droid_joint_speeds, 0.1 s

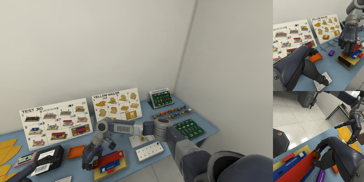R joints 6 62 -80 69 92 -69 -61, 408 110 103, 0 -1 -100, -44 90 -1, 32, tips 15 23 124, 24 70 126, 6 70 125, -10 41 65, -22 39 59. L joints 100 38 -77 95 89 -77 -27, 412 303 147, 0 -56 -83, -94 29 -19, 96, tips 15 12 123, 21 -106 124, 4 -106 125, -13 -107 122, -28 -104 102. Torso joints 651. Base. Camera 117 -30 715, 80 -30 -53, -35 -94 0

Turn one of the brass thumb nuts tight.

[-0.83, 0.36, 0.05, -1.23, 0.55, -1.13, -2.15, 0.66, 0.000, 0.000, 0.000, 0.000, 0.000, 0.000, 0.000, 0.000, 0.000, 0.000, 0.000, 0.000, 0.000, 0.000, 0.000, 0.01, 0.00, 0.00, 0.01, 0.00, 0.00, 0.00, 0.00, 0.000, 0.000, 0.000, 0.000, 0.000, 0.000, 0.000, 0.000, 0.000, 0.000, 0.000, 0.000, 0.000, 0.000, 0.000, 0.001, 0.000, 0.000, 0.00]
